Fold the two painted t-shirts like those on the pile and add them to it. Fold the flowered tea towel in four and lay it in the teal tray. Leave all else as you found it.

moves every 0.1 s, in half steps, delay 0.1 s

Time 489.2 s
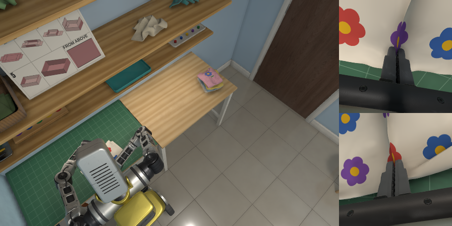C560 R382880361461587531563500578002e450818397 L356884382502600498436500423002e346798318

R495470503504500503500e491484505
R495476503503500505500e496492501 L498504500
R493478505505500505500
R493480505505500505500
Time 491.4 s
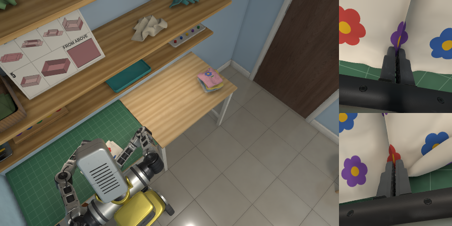C560 R382883361461587531563500577012e449819397 L356884382502600498436500423012e347798319

R505504497 L505504495
R507504497500500500509 L505504495500500500511
R507504497 L505504495
R507504497500500500510 L505504495498500498510
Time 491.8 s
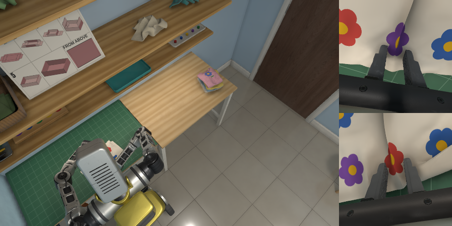C560 R382883360462587531563500578027e449819396 L356884381502600498436500423027e346798318

R507504495 L505504493
R507504497498500498509 L505504495498498500509
R507504495 L507504495
R507500497 L505502495500500500500
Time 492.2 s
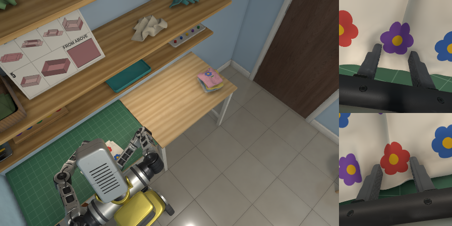C560 R383883359461587531563500578046e450819396 L357884381502600498437500423045e345797318

R509482495500500500500 L503484494
R509460493502500502500 L503462496e488466500
R507448493503500505500 L500448500e486460498
R509452497504498503500 L500450498500498500500
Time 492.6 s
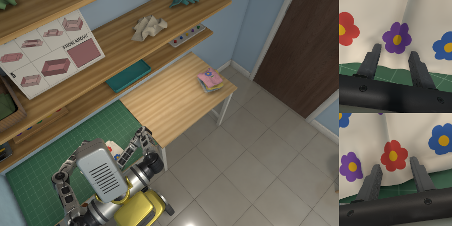C560 R385880359462587531563500578046e450818397 L358882380502600498437500423046e344794317

R513466506505490495500 L496464485500486500500
R520480513504480488500 L492478472500474500500
R522486516502474486500 L491484466500468500500
R522490516502474486500 L493484468502470502500
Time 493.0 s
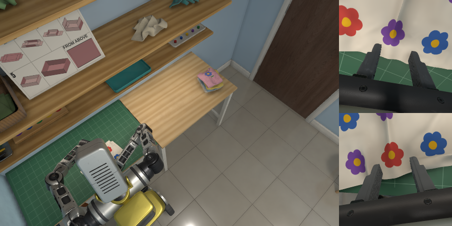C560 R388871359461587530557497582046e451813400 L357872377502600499445500417046e339787314

R515494510502484490500 L497490479500480502500
hold
hold
L500502500
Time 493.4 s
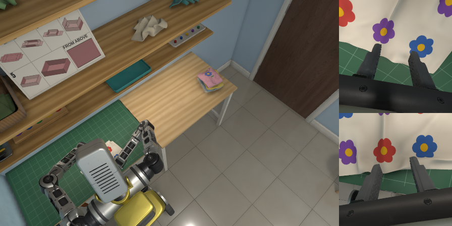C560 R391870361464589527546492589046e454809403 L356870372501600499458500409046e335784311

hold
hold
R511494508503488494500 L496494485502488500500
R520490513504476488503 L493486470502474500503
R524486516502472486500 L489482466502466502500
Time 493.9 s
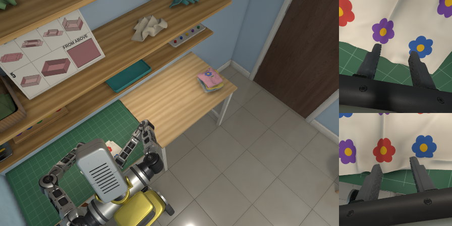C560 R392869362464590526543491590046e455808404 L356870371501600500461500408046e334783310

R525486518503474484500e519460517 L491484466502466502500
R525488518503474484500e518460515 L492484464502468502500
R525488518503474484500 L492484464502468502500
R525488518504472487500 L491484466502466502500
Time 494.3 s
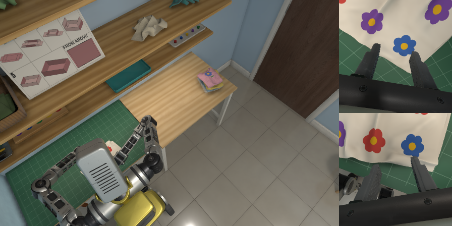C560 R397866366469593521522485596049e460799408 L354866364499600501485501401049e329778303

R525488518505472485500 L491484466500466502500e487476478
R526488516503474484500 L491484466500468500500e488474476
R521488518502474486500 L494486465502468500500e486478471
R513494518500472488500 L504494464500470500500e489490478
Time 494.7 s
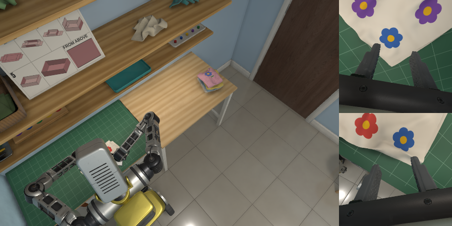C560 R402864369475595519502481598049e465793410 L352863357498600502507502400049e326773298

R505500519498472488503 L514504466498474500500
R501504520498472489500 L517510468498474500500
R499504520498470489500 L518510466500474500500
R499502520498470489500 L518510466500474498500
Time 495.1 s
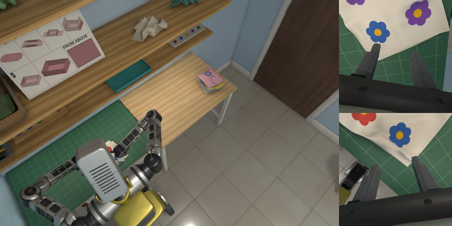C560 R404863374481597513477483596052e468788411 L354862349497600501531502405049e324772294

R499502518498470489500 L518510466500474498500
R501504518498472489500 L518512466498474498500
R501504520496472489500 L520510467498474498500
R501502520496470489500 L518510466498474500500
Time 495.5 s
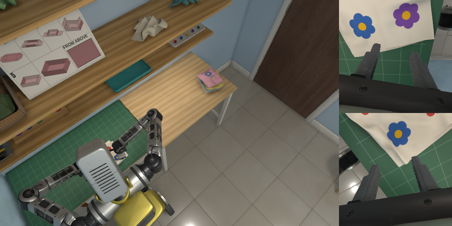C560 R404864377486599508458487590052e469785411 L358864342498600501547502412049e322773291

R501502520498470489503e496484501 L518510464500474500500
R501504520498470489500 L518510464500474498500
R499504518498470489500 L520510467498474498500
R501504520498472489500 L520510467498474498500
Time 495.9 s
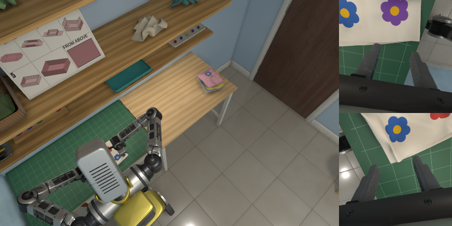C560 R404864382492600503438493578055e468783411 L362866335499600501564501423049e321774288

R501502520497474491500 L517510468500476500500
R500500512499482494500 L509506479500484500500e499502496
hold
R500500500500500500500
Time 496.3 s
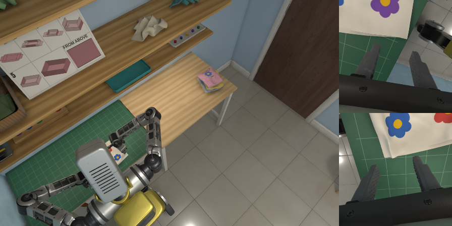C560 R405865386499600500423499563055e467782411 L365869328500600500577500437049e320776286

hold
R502504498500500500497 L502502502500500500497
R503518492500502500500 L509512506502498500500
R502532486502502502497 L519524509502494502496
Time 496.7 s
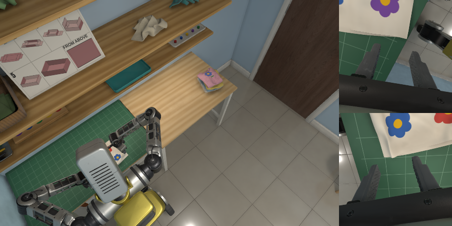C560 R405865386499600500423499563053e467782411 L365869328500600500578500437048e320775287

R501538482503502505500 L524530512501492504500
R503540482503504505497 L524530512501492504496
R503540484 L522530512504492503500
R503538484502504502500 L520528511504494503500
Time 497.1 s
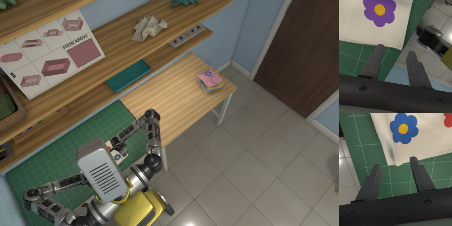C560 R405872383498600502424497564046e465787411 L370874330498600501580503440038e323781293

R502530490e490510498 L513524506
R501524496 L506520501
R498520500 L500518500
R500520500 L498518500
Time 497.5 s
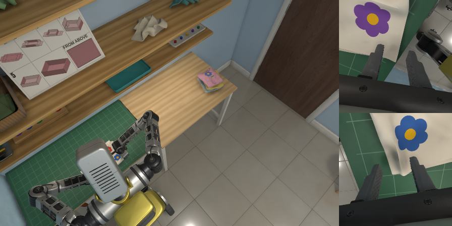C560 R406880381496600503425495566046e463790410 L373880331496600502582505443038e325786296

R500520500 L500518500
R500520500500500500492 L500516500500500500494
R498512502 L498510502
R495504505500500500489 L495504503500500498488
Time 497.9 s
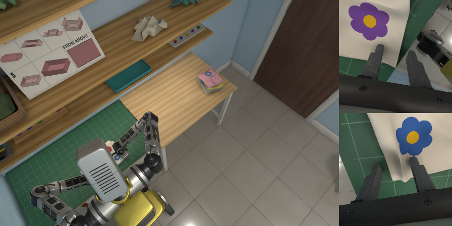C560 R405884380496600503425496566046e462793409 L373883331496600502582505443038e325788297

R493502507 L493500503
R493502507500500500490 L493500505498498500486
R493502507500500500490 L493502505498500500500
R493502505498500500493 L495502505500500498491e502496502
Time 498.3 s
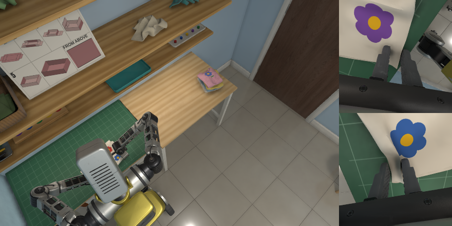C560 R404884381497600503425496566020e461793409 L372884332497600502583504444018e325788296

R491504507 L493502505500500498491
R492504509500500500493 L493502503498500500497
R492504509500500500493 L493502503
R492504509500500500494 L493502505
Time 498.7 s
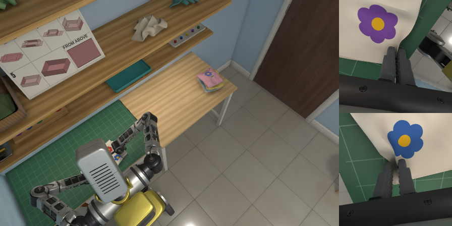C560 R403884382497600502425496566011e460793409 L371884333498600501582503443004e325787297

R492504511500500500494 L493502505500500498500
R490504511500500500495 L491502505
R493502507 L493502505
L497500504
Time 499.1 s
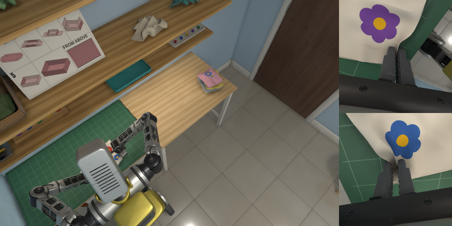C560 R402884383498600501425497566010e460793409 L370884333498600501582502443004e325787296

R497500504 L498500502
L500500500500500500495
L500500500
hold
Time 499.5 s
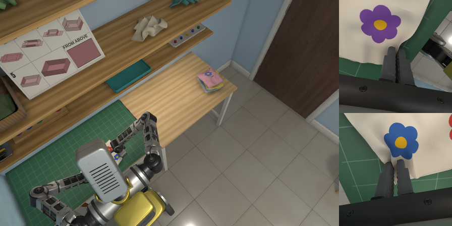C560 R401884384497600501425497566008e460792409 L369884334498600501582502443003e325787296

hold
hold
R502486502500492500500 L498482498
R502464502502484500500 L494460497500498502500
R502452500502482500500 L494452497
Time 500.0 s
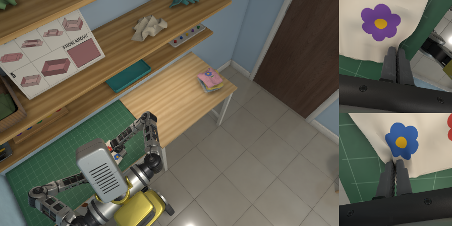C560 R401881384497600502422497563004e460792409 L369881334498600501583502444002e324786295

R502450500500484500500 L494450497502498502500
R500442502502492502500 L490442500502502502500
R497434504504502503500 L481434507501506504500e493446483
R497432504502506502500 L480430509501508504500e497444483
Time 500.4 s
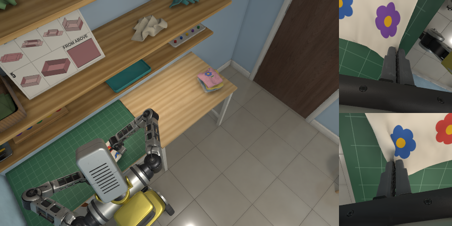C560 R402869384495600503417495556004e463785410 L367869333496600503582505443002e323778292

R497432506502508502500 L480430509501506504500e496450477
R495432505503508505500 L480430509504506503500e498454473
R495432505503508505500 L478430511504508503500
R497440504504508503500e510464500 L480438513501510504500
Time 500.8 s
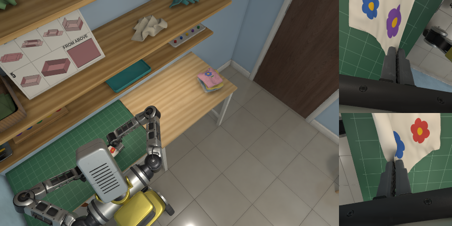C560 R401856385493600505421492560004e467778411 L363855335494600505580508440002e322767287

R496444501504510503500 L479444515503510505500
R496448501504510503500 L477446515503510505500
R496448501503510505500 L477446515503510505500
R496446501503510505500 L477444515503510505500
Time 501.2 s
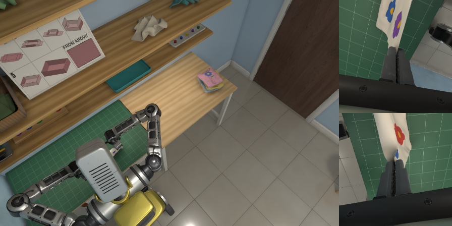C560 R400842386491599508426488566004e469771411 L358841339491599508574512434002e322759282

R496446501504510503500 L479444515503510505500
R496446501504510503500 L479446515503510505500
R496450499503508505500 L479450515503508505500
R498470500504506503500 L489468508
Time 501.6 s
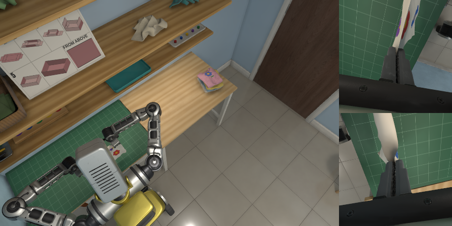C560 R399830386488599512432483571004e470766410 L353829342489599512568516429002e322755278

R500490500 L496490501502502502500
hold
L500500500
hold
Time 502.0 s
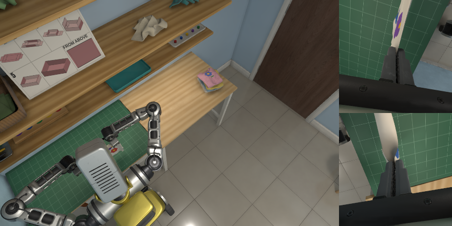C560 R399827386488598513433482572004e470765410 L352826343488598513567518428002e322753276

hold
hold
hold
hold
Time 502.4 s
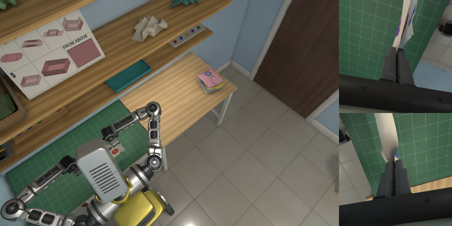C560 R399827386488598513433482572004e470765410 L352826343488598513567518428002e322753276

hold
hold
hold
hold
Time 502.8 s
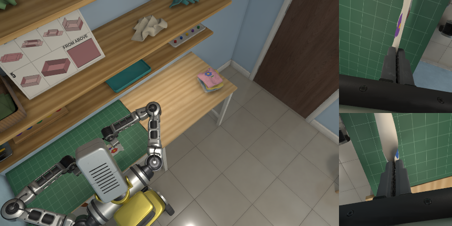C560 R399827386488598513433482572004e470765410 L352826343488598513567518428002e322753276

hold
hold
hold
hold
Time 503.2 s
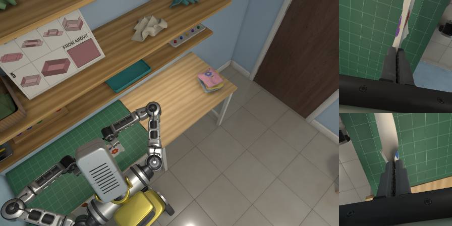C560 R399827386488598513433482572004e470765410 L352826343488598513567518428002e322753276

hold
hold
hold
hold
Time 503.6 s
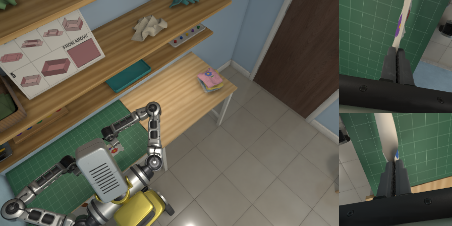C560 R399827386488598513433482572004e470765410 L352826343488598513567518428002e322753276

hold
hold
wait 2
B497500500
B487500500
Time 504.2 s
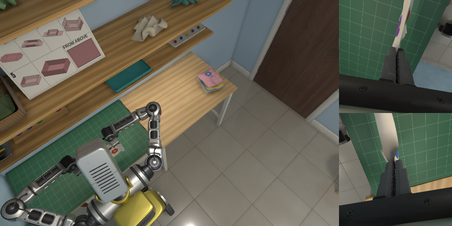C560 R399827386488598513433482572004e470765410 L352826343488598513567518428002e322753276

B471500500
B457500500
B451500499
B454500499
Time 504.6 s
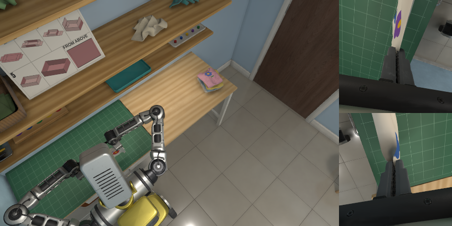C560 R406828378488598513433482572004e478765402 L360826335488598513567517428002e330753268

B464500500
B480500500
B495500498
B502500494
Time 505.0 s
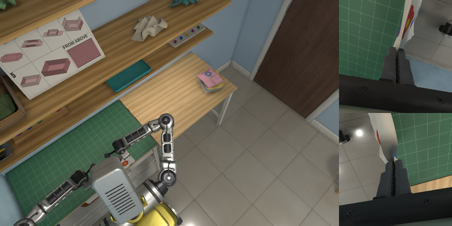C560 R417827366487598513433482572004e489765390 L371826323488598513567518428002e341753257

B502500488
B501500481
B500500474
R502500502 L500500502 B499500468
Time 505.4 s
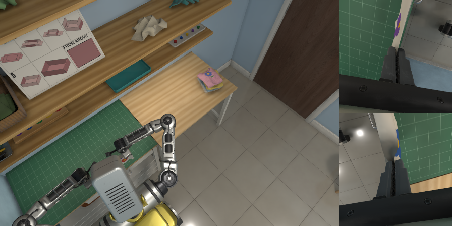C560 R420827368488598513436482574004e493765389 L372826326488598513565518426002e340753261

B499500462
B500500456
B500500450
B500500445
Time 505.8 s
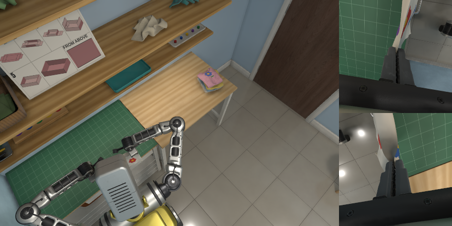C560 R432827371490598515444482581004e506765384 L379826336490598515556518419002e340753275

L502500500 B500500440
R502500500 B500500436
B500500432
L500500500500502500500 B500500428
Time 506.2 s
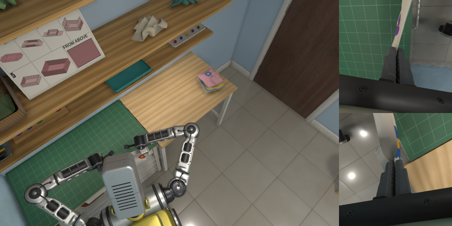C560 R450827375492598516460482590004e526765374 L393826349493598516540518410002e343753296

B500500425
B500500422
B500500420
B500500418
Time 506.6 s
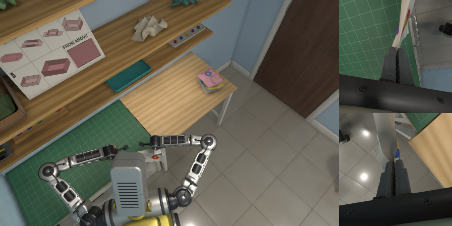C560 R474827373496598517481482597004e548765356 L412826361497598517518518403002e351753321

B500500416
B500500416
B500500416
B500500416
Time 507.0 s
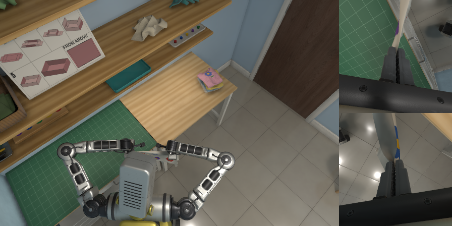C560 R500827366501598518506482598004e566765330 L436826370501598518493518402002e368753346

B500500416
B500500418
B500500420
B500500423
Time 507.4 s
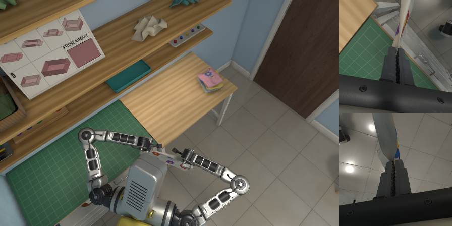C560 R523827352505598517531482594004e578765301 L462826372505598517469518407002e390753366

B500500426
B500500429
B500500432
B500500436
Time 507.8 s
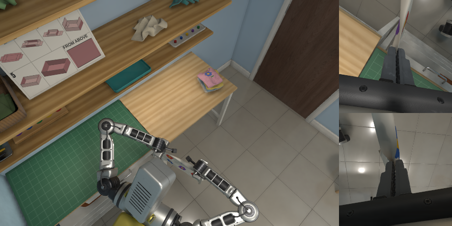C560 R538827337509598516549482585004e582765273 L483826369509598515451518415002e413753379

B500500441
B500500447
B500500452
B500500457
